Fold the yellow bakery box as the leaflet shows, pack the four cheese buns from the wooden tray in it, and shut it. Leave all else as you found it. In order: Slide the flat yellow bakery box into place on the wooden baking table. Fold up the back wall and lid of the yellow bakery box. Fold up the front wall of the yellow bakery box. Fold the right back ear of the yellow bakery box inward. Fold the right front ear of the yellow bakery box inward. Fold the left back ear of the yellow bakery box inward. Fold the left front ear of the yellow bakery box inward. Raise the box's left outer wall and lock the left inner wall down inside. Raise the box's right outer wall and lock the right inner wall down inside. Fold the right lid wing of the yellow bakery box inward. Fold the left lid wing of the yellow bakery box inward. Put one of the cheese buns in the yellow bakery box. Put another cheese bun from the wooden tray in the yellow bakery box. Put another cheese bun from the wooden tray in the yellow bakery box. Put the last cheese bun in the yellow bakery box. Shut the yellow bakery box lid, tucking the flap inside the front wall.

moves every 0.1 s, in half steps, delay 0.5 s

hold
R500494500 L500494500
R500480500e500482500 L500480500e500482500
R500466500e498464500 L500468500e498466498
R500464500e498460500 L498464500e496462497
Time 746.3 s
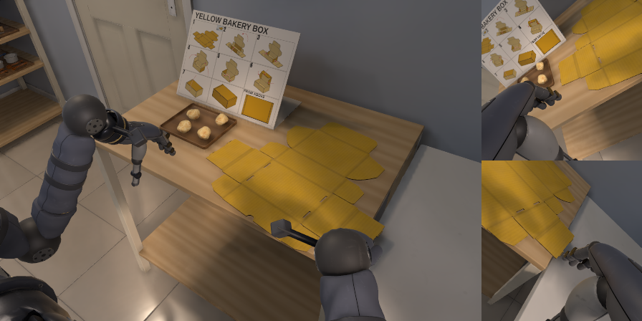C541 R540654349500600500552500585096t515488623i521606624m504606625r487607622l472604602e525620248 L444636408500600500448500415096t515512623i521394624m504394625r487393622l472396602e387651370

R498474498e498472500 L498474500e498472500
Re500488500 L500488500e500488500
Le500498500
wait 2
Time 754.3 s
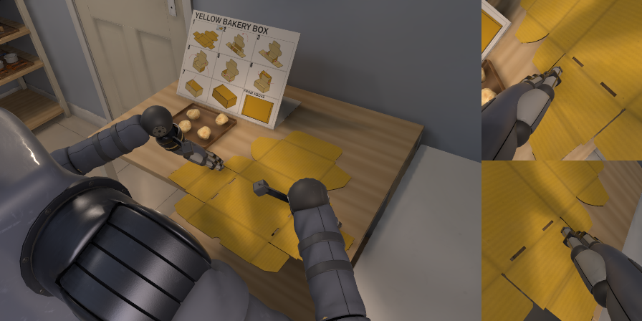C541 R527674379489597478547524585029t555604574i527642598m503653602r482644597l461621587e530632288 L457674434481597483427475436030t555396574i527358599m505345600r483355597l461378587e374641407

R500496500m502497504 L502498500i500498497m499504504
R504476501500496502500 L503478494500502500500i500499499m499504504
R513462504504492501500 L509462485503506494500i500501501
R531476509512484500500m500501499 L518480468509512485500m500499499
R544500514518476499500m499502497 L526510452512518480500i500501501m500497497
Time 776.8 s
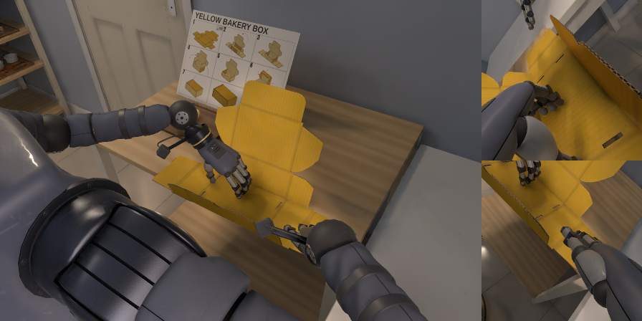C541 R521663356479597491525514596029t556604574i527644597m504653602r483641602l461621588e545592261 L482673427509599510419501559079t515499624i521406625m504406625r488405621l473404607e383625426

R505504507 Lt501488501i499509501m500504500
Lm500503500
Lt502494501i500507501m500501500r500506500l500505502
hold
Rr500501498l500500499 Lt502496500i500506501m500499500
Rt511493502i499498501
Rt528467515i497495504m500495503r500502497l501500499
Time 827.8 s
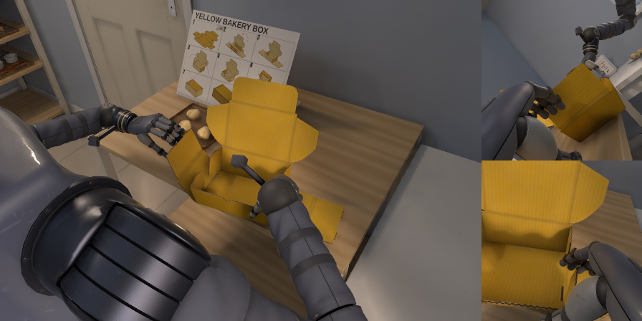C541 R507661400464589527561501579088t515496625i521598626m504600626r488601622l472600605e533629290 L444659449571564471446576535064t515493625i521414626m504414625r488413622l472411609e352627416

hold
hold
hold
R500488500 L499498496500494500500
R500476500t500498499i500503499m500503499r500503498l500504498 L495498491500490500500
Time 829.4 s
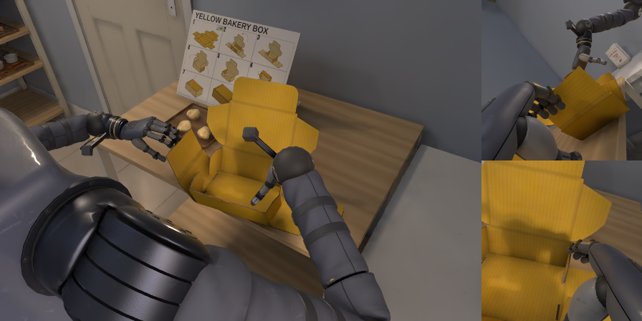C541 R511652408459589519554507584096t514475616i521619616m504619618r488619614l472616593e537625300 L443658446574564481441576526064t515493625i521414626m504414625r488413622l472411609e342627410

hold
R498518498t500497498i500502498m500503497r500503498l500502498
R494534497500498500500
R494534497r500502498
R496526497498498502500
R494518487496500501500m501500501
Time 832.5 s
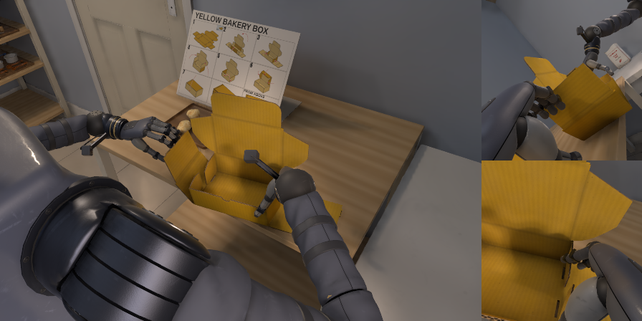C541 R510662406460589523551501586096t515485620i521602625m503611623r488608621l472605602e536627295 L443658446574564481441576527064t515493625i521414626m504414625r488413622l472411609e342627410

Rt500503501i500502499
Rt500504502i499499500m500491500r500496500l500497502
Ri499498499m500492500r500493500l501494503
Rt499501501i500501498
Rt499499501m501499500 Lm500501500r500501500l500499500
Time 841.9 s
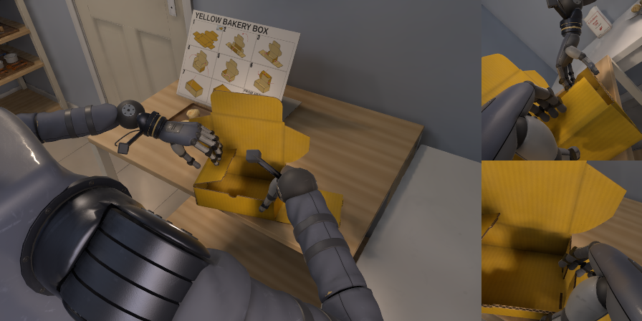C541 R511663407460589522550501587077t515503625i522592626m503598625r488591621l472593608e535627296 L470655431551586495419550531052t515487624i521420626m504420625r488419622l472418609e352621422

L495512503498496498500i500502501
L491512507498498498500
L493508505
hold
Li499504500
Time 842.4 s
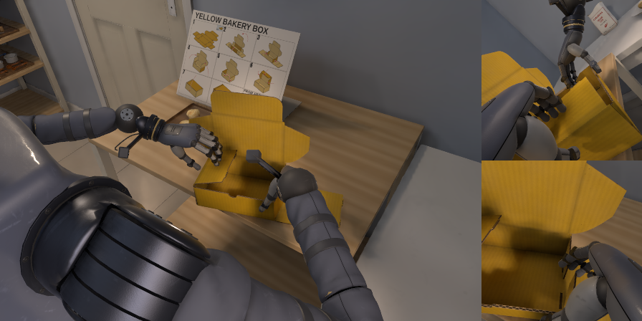C541 R511663407460589522550501587077t515503625i522592626m503598625r488591621l472592608e535627296 L470656431552585497419551528052t515487624i521420625m504420625r488419622l472418609e350621421

Li499505499
hold
hold
R500500502 Li500504500
R502498502502500500500t500500499i499501500m501498500
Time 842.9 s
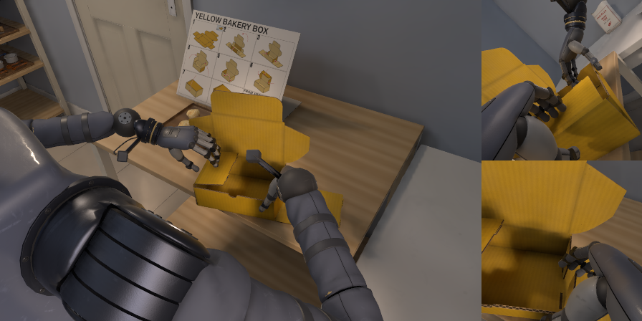C541 R511663407460589522550501587077t515503625i522592626m503598625r488591621l472592608e535627296 L469658432554584498419553525053t515487624i521418626m504420625r488419622l472418609e349622419

R501498504504500499500t500499499r500499500 Li501504500
R501498504504500499500
Ri499500499m501497500r500498500l501499501
L500502500
hold
Ri499500500m501497500r500498500l500498501 Li500503500
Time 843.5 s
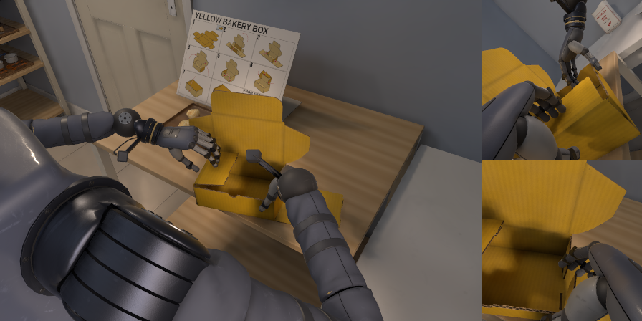C541 R511663407460589522550500587076t515503625i522591626m503597625r488591621l472592608e535627296 L469658432554584498419553525052t515487624i520420625m504420625r488419622l472418609e349622419

Lt500496500i500506500m500504500r500504500l500504500
L504502499501500504500t500495500i500503500m500501500
Rt500501500i499501500 L510500500503500509500t501487498i500507499m500503499r500506500l500505500
L512500500504500511500t502477495i500513498m500506499r500505500l500504500
L510502500504500513500t502475494i499514498m500508499r500505500l500505500
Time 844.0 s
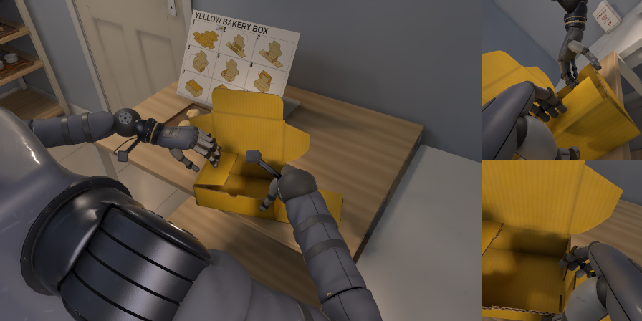C541 R512663408461589524550498587078t515501624i522591626m503597625r488589621l473592608e535628296 L469658432554584498419553525052t515487624i521420625m504420625r488419622l472418609e349622419

Rt501500500 L506506501504500515500t502478493i499516497m500509499r500505500l500505500
Rt501500500 L504506501506500515500t501489497i500509498m500504499
L504508499506500515500t500496500i500508499m500504500r500507500l500506500
L502510498505500517500t499502502i500506500l500506500e517484517
Ri499502499r500506500l500505498 L503512496505500519500t499507502i500502500m500500501
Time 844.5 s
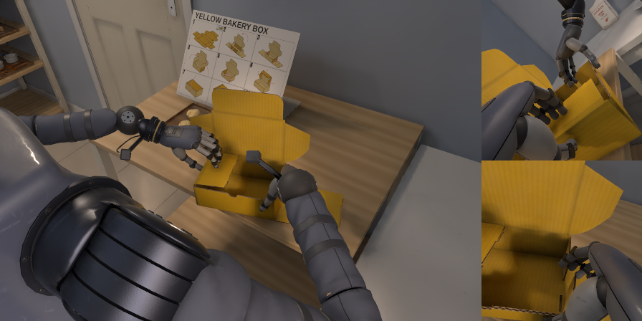C541 R512662408461589524550498587078t515501624i522591626m503597625r488588621l472590609e535628296 L471658432550587499416548526033t516473623i521426625m504424624r488425622l472423609e351621422

Rr500507500l500506498 L502518498505500519500
L502520498505502519500t500504501
Ri499502500 L500522500505500519500
L500532502507500519500i500502500
L500534502506500515500r500501500
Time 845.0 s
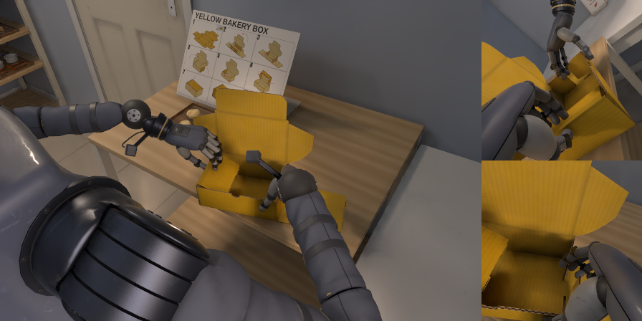C541 R512662408461589524550498587079t515500624i522592626m503596625r488588621l472590609e535627296 L471659432539592503411536527015t516463621i521433624m504433624r488433622l472431609e355616426

Rt500499500i499502500 Lt500497499i500504500m500501500l500501500
L498508500t500496499m500502500
Ri499503500m502498501 Lt500495499i500504499r500502499l500501500
R500500500 L500500500m500502500l500501500
Ll500501500
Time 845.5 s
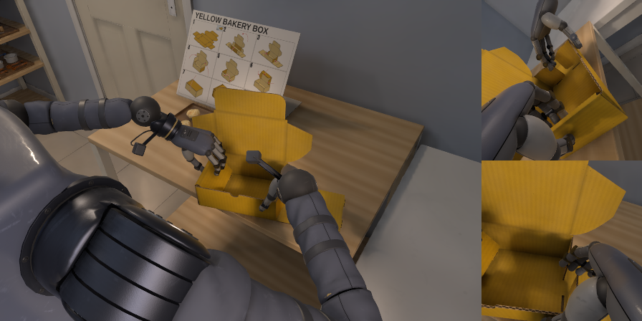C541 R512662408461589525550498587079t515500624i522593625m503596625r488595621l473595607e535627296 L472664432521597508406518529023t516470623i521432625m504432625r488435622l472434609e361616429

Ri498503499m502497500 Li500503500l500501500
hold
Li500504500l500501500
Ri498504499 Lt501498500i500503500r500500501
Rm503496500 L502504500501500504500t500499500i500502500
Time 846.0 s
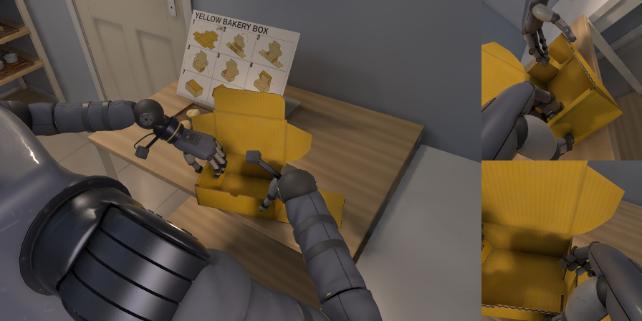C541 R512662408461589525550498587080t515499624i522593626m503596625r488595621l473595607e535627296 L471666432518598509405515529019t515468623i521434625m504433625r488436621l472435609e362616429

R500502502 L502508500503500509500t500501500
Ri497504499m503495500 L500512500504500511500i500501499r500501499
L500516502504500511500t500501500
L502520500502502511500t500499500i500501500r500501500
Rm503495500 L504524499502506511500t500501501i500499501m500499501r500499500l500498500
Ri496505499m503494500 L500520498501508506500t500495499i500502499m500500501r500500501l501500500
L496514499500508502500t501489497i500506498m500502499r500501500
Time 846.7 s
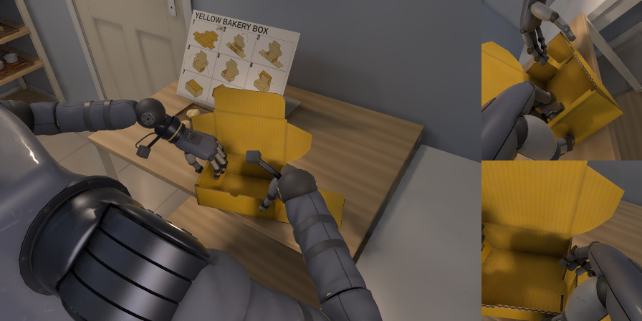C541 R512662408461589525550498587080t515499624i522593625m504596625r488595621l473595607e535627296 L472666432515598510405512529020t515469623i521435625m504434625r488435622l472436609e364616429

L492506501500506500500t502479494i500511497m500505498r500502499l500501500
Rm503493500 L489504502500506500500t503471489i500517495m501508497r500505498
Ri496505499 L489502502498506498500t504469487i499520494m501510497
L491500503498506498500t503470487i499521493
L494500501i499521493m500510496r501504499l500501500
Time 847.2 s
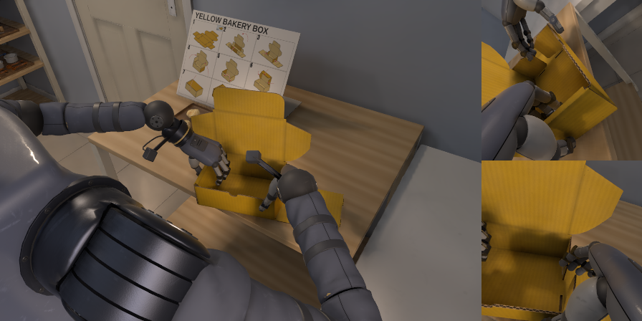C541 R512662408461589525550498587080t515499624i522593625m504596625r488595621l473595607e535627296 L472671432507599512406503533025t515473624i521432626m504433626r487435622l472435609e368617430

Ri495506498m503492500 L498498502t502473488m500508497r501503499l500502500
L502496500t503478490i500515495m500507498l500503500
L502496500i500516494r500501500
Rm504491500 Lt503478490i499517494m500508498l500502500
L500498500l500502500
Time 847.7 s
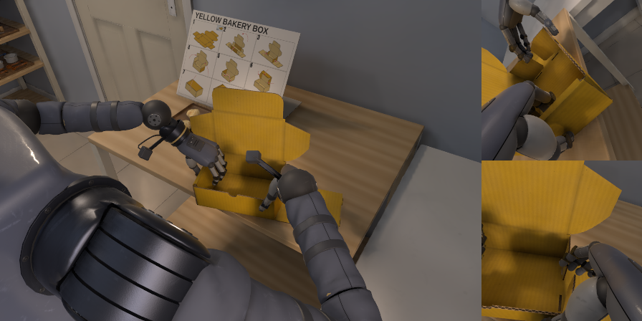C541 R512662408461589525550498587080t515499624i522593626m503596625r488595621l473595607e535627296 L470671432509599511408504538013t516464622i520436625m504437624r487439621l472437609e366616430

Lt503477489i499518493m500508497r500502500
hold
Ri495507499m504490500
L500500500t503476488i500519493m501509496r500502499l500501500
hold
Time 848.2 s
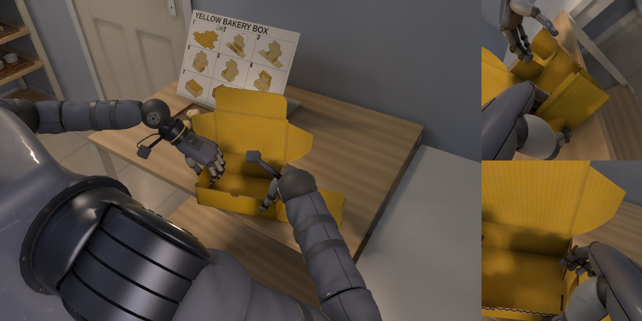C541 R512662408461589525550498587080t515499624i521594625m503596625r488595621l473595607e535627296 L470671432510599511408505538004t516459621i521440624m504441624r488441620l472440609e366616430

R500502502500500500500
R501500504502500500500m505490500
R501500504m505490500
R501500504502500500500
Ri495507498
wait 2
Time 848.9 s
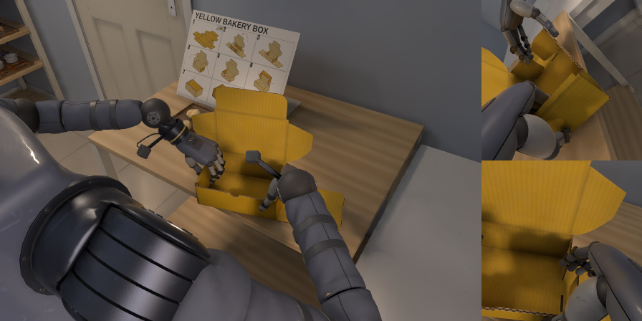C541 R512662408462589525550497587080t515499624i521594626m503595625r488595621l473595607e535628296 L470670432510599511408505539003t515459622i520441625m504442624r488442620l472442609e366616430

L500510500t502478490i500515494m500507497r500501500
Ri495508497 L500516500t501484494i500512496m500505498
L500512500t501489497i500510497m500504499r500500501
Lt501491497i500508497m500503499
Rt500501501 L500508500t500493498i500507498m500502499
Lt500495498i500506498
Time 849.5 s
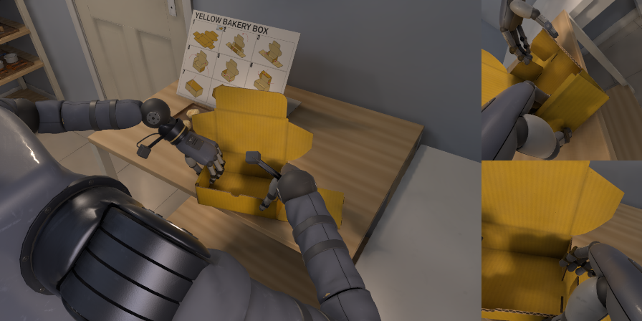C541 R512662409462589526550496587080t515499624i521593626m503594625r488595621l473595607e535628296 L470670432510599511408505539003t515459622i520441625m504442624r488442620l472442609e366616430

Rm506490500 Lt500496499m500501500
Lt500496499
Ri494508498 Lt500496499i500505499
Lt500496499i500504499
Ll501501500
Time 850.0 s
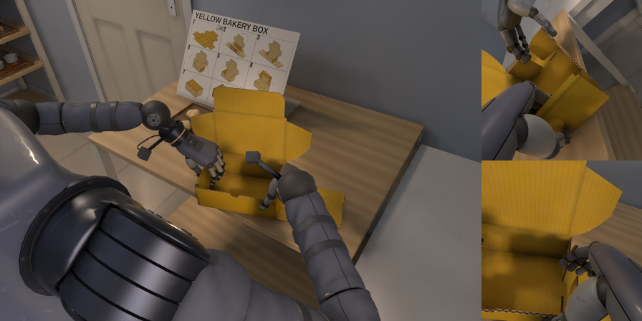C541 R512662409462589526550496587080t515499624i521594625m503595625r488595621l473595607e535628296 L470672432510599511408505538005t515461623i520441625m504442624r488442621l472442609e366616430

L498504500506498499500
Rt500502499m506489500 L496502497513496496500t500496499
L496502497515496492500t500497499l500501500
Ri493509498 L496502497518496491500
L497500495520494491500
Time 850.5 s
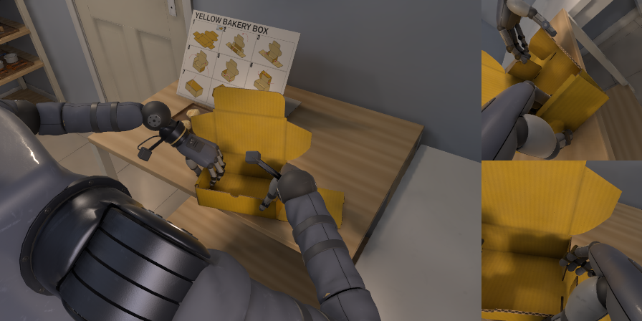C541 R512662409462589526550496587081t515499625i522594625m504595625r488595621l473595607e535628296 L470672432510599511408505539006t515462623i521441625m504442625r488442621l472442609e366616430

L497500495522494490500
L497500495520496489500i500503499
Rt500501501 L496498497520494491500
L498498498520494489500
Ri492508498m506488500 L499498496520494489500
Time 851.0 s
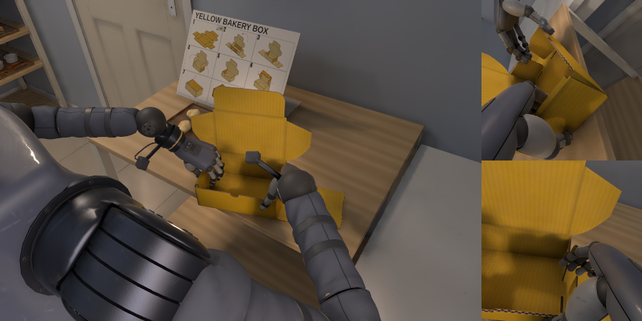C541 R512662409462589526550496587080t515499624i522594625m504595625r488595621l473595607e535628296 L470672432514596523407505536006t515463623i521441625m504442625r488442621l473443609e363618428

L499498496520494489500i500502500
Rm506488499 L499500496520494489500
Ri492508497 L499502496520496491500i500501500
Ri492509497m506487499 L498504498517496493500m500499500l501503499
Ri492509497 L500508498511498494500m500501500
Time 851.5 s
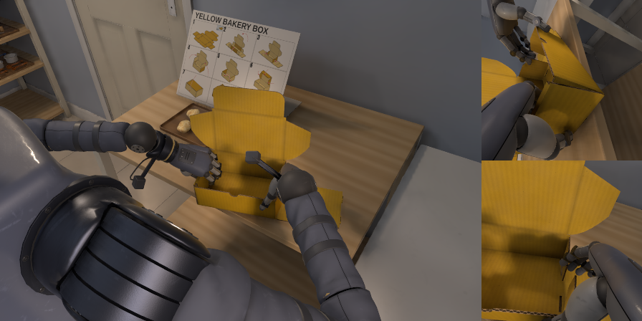C541 R512662409462589526550496587081t515499624i522594626m504595625r488595621l473595607e535628296 L469671432521588542406507532007t515463623i521442625m504442625r488442621l472442609e358623423

Ri492509497 L500514498
L500520500t500493499l500501500
L500526500
Rt500500499i491509497m506487499 L498526500m500499500
Rt500499500 L498524502t501492498l501502499
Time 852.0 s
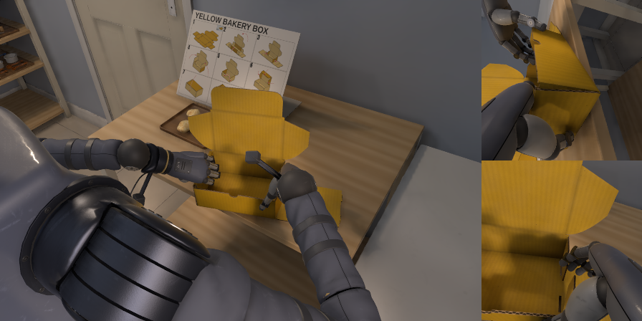C541 R512662409462589526550496587081t515499625i522594626m504595625r488595621l473595607e535628296 L469671431526578558405510529007t516464624i521443625m504442625r488442621l472442610e355630415

Rt500499500i491510497m506487499
hold
Ll501501500
hold
Ri491511497
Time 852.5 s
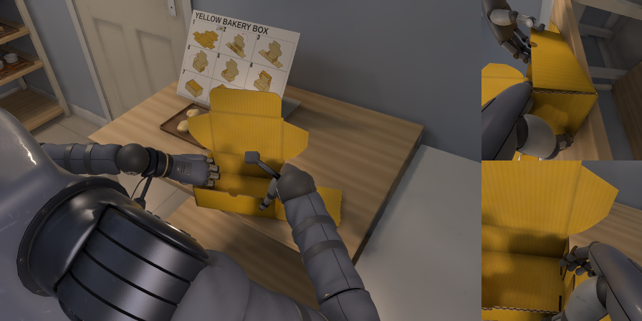C541 R512662409462589526550495587079t515500625i521593626m504595625r488595621l473595607e535628296 L469672431527577558405511529008t514466625i521443625m504443625r488442621l472442610e355631413

Rm506486499 L500516502
L498506502
R496502497500504502500i490511496 L497504504506504499500
R490502488500510502500 L497504504504510499500
R485500481500514502500 L495506503504516499500
R483500479500516502500 L495506505504518499500
R481502481500516502500m507487499 L495506505502518498500
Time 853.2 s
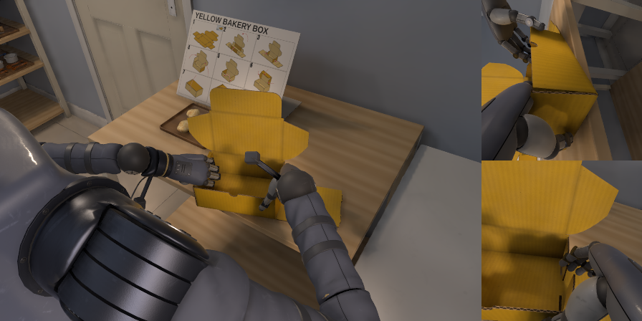C541 R512662409462589526550495587080t515499625i521594626m504595625r488595621l473595607e535628296 L469672431526578557405511529008t514465625i521443625m504442625r488442621l472442610e355630414

R483502483500516502500 L495506505502518498500
R483502481500516502500i490512496 L495506505502518498500
R481502481500516502500m507486499 L495506505500518498500
R481502483500516502500 L495506505500518498500
R481502483500516502500 L495506505500516498500
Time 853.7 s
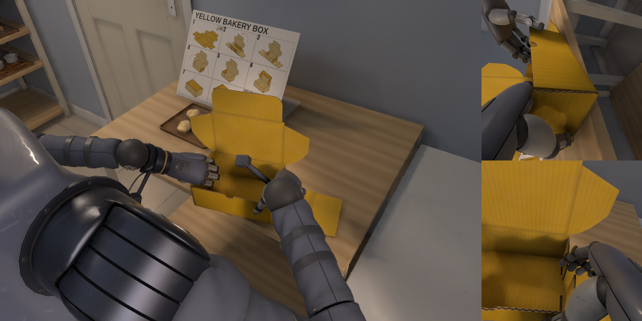C541 R509662405466589530559495580080t515499625i521593626m504595625r488595621l473595607e531631293 L469672431532577556409510539007t515465625i521443625m504442625r488442621l473442610e354626418

R483502483500516502500 L495506503500516498500
R484502485500514502500 L497506504500516498500
R488500490500508502500i489512495 L497506506500512498500
hold
Rm507485499
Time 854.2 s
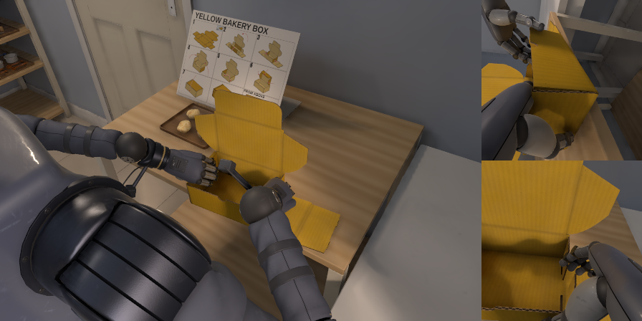C541 R505662400470589535570495571080t515499625i521594626m504595625r488595621l473595607e525636289 L469672432540577551415510552008t515465625i521443625m504442625r488442621l473442610e353618425

R500500502502500502500i489512496
hold
hold
Lt501494498l500501500
L496504501500500498500t500498499i500499500m500499500r500499500l500498500
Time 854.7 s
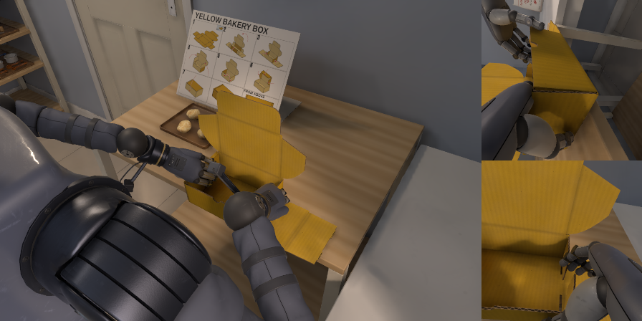C541 R501662397474589537577495564080t515499625i521593625m504595625r488595621l473595607e520640288 L469672432545576546421510560007t515465625i521443625m504442625r488442621l473442610e354610430

L496502501t500505500i500494501m500495501r500495500l500496500
L498500502t500502500i500497501m500498501r500497500l499496499
L498498502498500500500t500506500i500494500m500495500r500494500l500494499
Rm507484500 L498494502497500504500t500501500i500499500m500499500r500499500l500497500
L502482502492502509500t500506500i500494500m500494500r500494500l500493500
Ri488512497 L504470503485502518500t500501500i500499500m500499500r500499500l500498500
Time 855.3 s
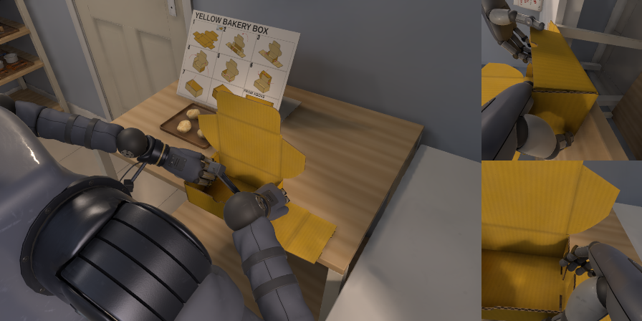C541 R501662397474589538577495564080t515499625i521593625m504595625r488595621l473595607e520640287 L469672432545576547421510560009t515466624i521442625m504441625r488441621l473441610e354611430

R502500500 L502462502480502523500t500507500i500493500m500493500r500493500l500493500
Ri489512496 L502458502474504524500t500501500i500499500m500499500r500499500l500499500
Ri490512496 L500456502470504521500t500507500i500493500m500493500r500493500l500493500
Ri491510496m507486498 L498458502468502519500
Rm506488498 L496462499467502517500l500495500
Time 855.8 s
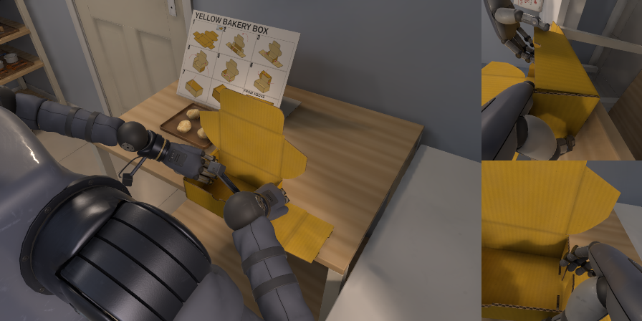C541 R501662397474589538577495564080t515499625i521594625m504595625r488595621l473595607e520640288 L469669433541581542420509560022t515472624i521435626m504435625r488434621l473432609e355607432

Ri492508497 L494462499467502517500
Ri497498500m501501500 L488470498468502511500
Ri501493501m498507500 L482482499471502503500
Ri503491502m496509500 L477496502476500496500l500501500
Ri503493501m498508500 L477506506484496489500
